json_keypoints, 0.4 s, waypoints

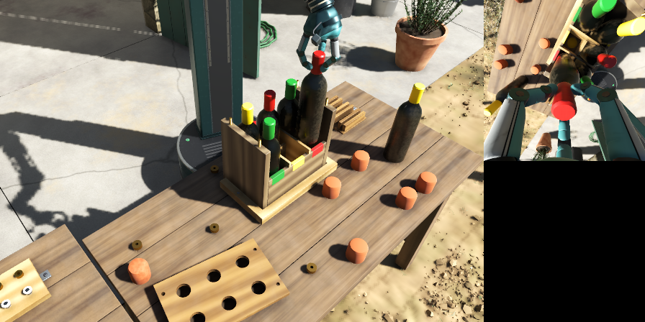R 698 55 415, 0 0 -100, -93 -37 0, 26, tips 0 -21 151, 18 10 152, -19 11 151. Base. Camera 1542 -463 1037, -66 23 -72, 34 94 0
{"arm": {"points": [697.7, 54.4, 535.1, 719.3, 63.4, 415.2, 676.7, 46.5, 415.0], "thumb": [0.0, -21.0, 151.3], "index": [17.9, 10.3, 151.6], "middle": [-19.2, 11.1, 150.6]}, "base": [0.0, 0.0, 0.000]}

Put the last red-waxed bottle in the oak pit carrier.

{"arm": {"points": [697.1, 52.2, 459.4, 712.2, 59.2, 339.6, 683.1, 47.6, 339.3], "thumb": [1.0, 2.0, 138.3], "index": [-8.2, -11.7, 130.6], "middle": [3.8, -4.9, 134.6]}}
